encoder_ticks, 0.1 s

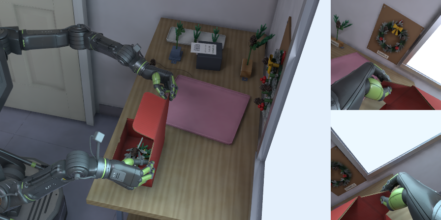R joints 61 39 -18 77 52 -59 69, 703 -318 1007, 56 71 -43, 79 -61 1, 2, tips 15 36 124, 23 52 125, 7 54 126, -10 40 66, -22 39 59. L joints 89 19 -73 63 55 -38 101, 739 -3 1006, 36 -83 -43, -92 -40 1, 4, tips 15 -35 124, 24 -52 125, 6 -56 125, -10 -40 66, -22 -39 60. Torso joints 254. Base. Camera 771 -1142 2051, -3 71 -70, 100 8 5
2739,2488,1840,2923,2639,1380,2834,2,15,36,124,23,52,125,7,54,126,-10,40,66,-22,39,59,3055,2262,1218,2768,2678,1617,3197,4,15,-35,124,24,-52,125,6,-56,125,-10,-40,66,-22,-39,60,254,0,0,2048

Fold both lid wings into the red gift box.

2739,2488,1840,2923,2639,1380,2834,0,17,58,115,21,44,121,5,42,120,-10,40,63,-21,40,56,3055,2263,1218,2770,2677,1616,3198,0,17,-56,116,22,-45,121,5,-46,120,-10,-40,63,-21,-39,57,254,0,0,2048
